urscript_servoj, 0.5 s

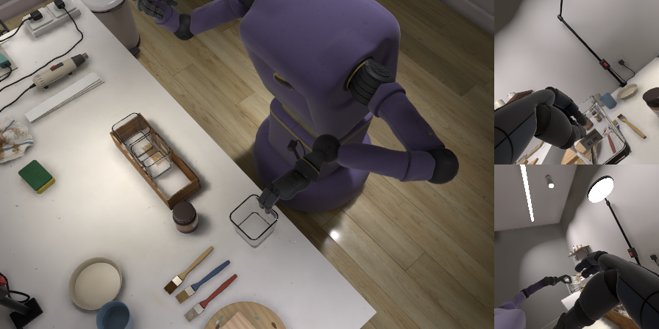R joints 62 34 19 104 124 -92 36, 467 -293 313, -43 87 -25, 76 50 43, 83, tips 17 -11 104, 26 92 107, 7 92 107. L joints 133 77 -100 127 -141 60 -110, 624 345 211, 57 4 -82, -82 -6 -57, 0, tips 17 -34 105, 26 -48 107, 7 -48 107. Torso joints 122. Camera 951 667 1249, -30 -38 -87, -77 64 -1
servoj([1.0793, 0.5977, 0.3402, 1.8134, 2.1617, -1.6014, 0.6214]) # right
rq_move(0) # right
set_thumb([0.017, -0.011, 0.104]) # right
set_index([0.026, 0.092, 0.107]) # right
set_middle([0.007, 0.092, 0.107]) # right
servoj([2.3254, 1.3369, -1.7462, 2.2183, -2.4692, 1.0432, -1.9188]) # left
rq_move(255) # left
set_thumb([0.017, -0.034, 0.105]) # left
set_index([0.026, -0.048, 0.107]) # left
set_middle([0.007, -0.048, 0.107]) # left
set_torso([0.122])

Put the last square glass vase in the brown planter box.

servoj([1.0875, 0.6011, 0.3397, 1.8157, 2.1644, -1.5986, 0.6290]) # right
servoj([2.2808, 1.0030, -1.7364, 2.2067, -2.5983, 1.2476, -1.6627]) # left
set_thumb([0.021, -0.062, 0.090]) # left
set_index([0.026, -0.027, 0.094]) # left
set_middle([0.007, -0.036, 0.101]) # left
set_torso([0.120])
